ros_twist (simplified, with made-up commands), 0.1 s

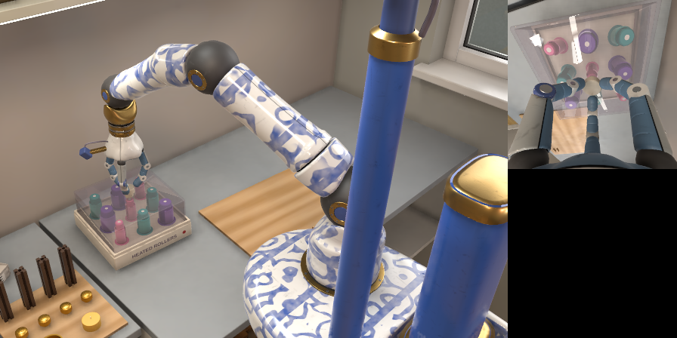R 630 112 928, 1 2 -100, 73 -69 -1, 27, tips 0 -21 146, 18 10 146, -20 12 146. Base. Camera -380 695 1750, 58 -59 -56, -70 -71 2

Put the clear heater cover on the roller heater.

twist: {linear: {x: -0.074, y: 0.000, z: 0.204}, angular: {x: 0.00, y: 0.00, z: 0.00}}
gripper: {position: 0.029}
thumb: {thumb_x: 0.000, thumb_y: -0.039, thumb_z: 0.009}
index: {index_x: 0.027, index_y: 0.010, index_z: 0.004}
middle: {middle_x: -0.025, middle_y: 0.013, middle_z: 0.004}
cmd_vel: {linear: {x: 0.000, y: 0.000}, angular: {z: 0.00}}
